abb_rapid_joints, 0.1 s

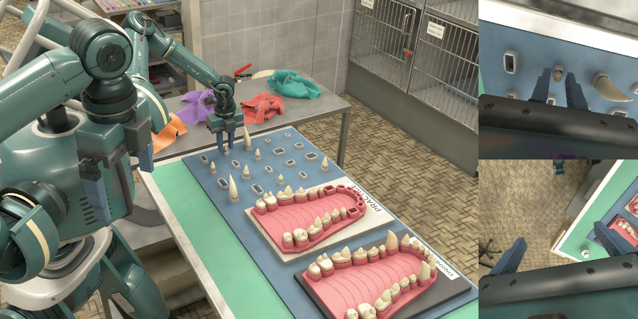R joints 164 38 -116 96 -33 109 -125, 299 -186 477, 0 0 -100, 0 100 0, 110. L joints 52 126 -92 112 -80 52 118, 134 584 40, -1 0 -100, 69 73 -1, 25. Torso joints 393. Base. Camera 654 -656 910, -29 77 -57, 94 35 -1
T_ROB_R: MoveAbsJ [163.6,38.2,-115.6,96.3,-32.8,109.1,-125.2], vmax, fine, tool0;
T_ROB_R: g_MoveTo 110.0;
T_ROB_L: MoveAbsJ [52.3,126.4,-92.2,112.0,-79.7,52.0,118.0], vmax, fine, tool0;
T_ROB_L: g_MoveTo 24.9;
Set_torso [393.4];
Set_base [0.0,0.0,0.0];

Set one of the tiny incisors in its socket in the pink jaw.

T_ROB_L: MoveAbsJ [52.2,126.4,-92.3,112.0,-79.7,52.0,118.0], vmax, fine, tool0;
T_ROB_L: g_MoveTo 0.2;
Set_base [-0.1,-0.1,0.0];
